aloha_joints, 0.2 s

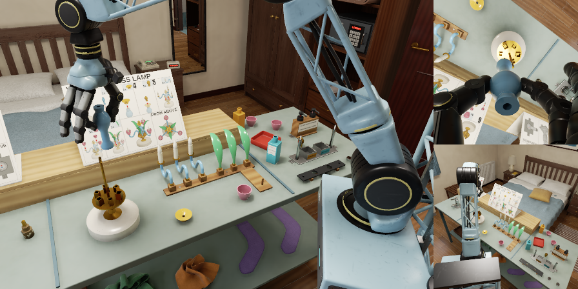R joints 2 29 1 79 1 72 -74, 793 -6 1239, 0 3 -100, 30 95 3, 36, tips 0 -31 175, 30 95 176, 0 28 177, -30 94 177. Torso joints 567. Base. Camera 283 652 1651, 22 -81 -54, -96 -27 1
[0.028, 0.510, 0.014, 1.382, 0.021, 1.249, -1.289, 0.24, 0.000, -0.031, 0.175, 0.030, 0.095, 0.176, 0.000, 0.028, 0.177, -0.030, 0.094, 0.177, 0.567, 0.000, 0.000, 0.000]

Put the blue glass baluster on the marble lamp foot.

[0.013, 0.547, 0.019, 1.331, 0.020, 1.256, -1.271, 0.14, 0.000, -0.012, 0.169, 0.030, 0.095, 0.176, 0.000, -0.002, 0.166, -0.030, 0.094, 0.177, 0.567, 0.000, 0.000, 0.000]
